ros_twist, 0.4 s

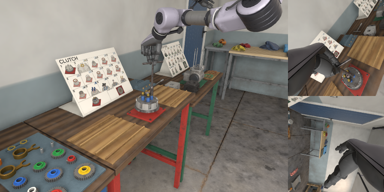R 642 -365 507, -59 -67 -45, 68 -71 16, 96, tips 15 -12 123, 26 105 124, 5 106 125, -16 106 122, -40 102 103. L 418 423 266, 0 1 -100, -98 20 0, 3, tips 15 -36 125, 21 -53 126, 5 -54 125, -11 -40 65, -27 -38 58. Base. Camera -246 1052 492, 69 -60 -40, -65 -76 2

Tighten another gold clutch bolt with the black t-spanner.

right_twist: {linear: {x: 0.000, y: 0.000, z: 0.000}, angular: {x: 0.00, y: 0.00, z: 0.00}}
right_gripper: {position: 0.096}
right_thumb: {thumb_x: 0.000, thumb_y: 0.000, thumb_z: 0.000}
right_index: {index_x: 0.000, index_y: 0.000, index_z: 0.000}
right_middle: {middle_x: 0.000, middle_y: 0.000, middle_z: 0.000}
right_ring: {ring_x: 0.000, ring_y: 0.000, ring_z: 0.000}
right_little: {little_x: 0.000, little_y: 0.000, little_z: 0.000}
left_twist: {linear: {x: 0.000, y: -0.002, z: 0.024}, angular: {x: 0.00, y: 0.00, z: 0.14}}
left_gripper: {position: 0.000}
left_thumb: {thumb_x: 0.002, thumb_y: -0.021, thumb_z: -0.011}
left_index: {index_x: 0.000, index_y: 0.011, index_z: -0.005}
left_middle: {middle_x: 0.000, middle_y: 0.012, middle_z: -0.006}
left_ring: {ring_x: 0.000, ring_y: 0.000, ring_z: -0.006}
left_little: {little_x: 0.000, little_y: 0.000, little_z: -0.004}
cmd_vel: {linear: {x: 0.000, y: 0.000}, angular: {z: 0.000}}
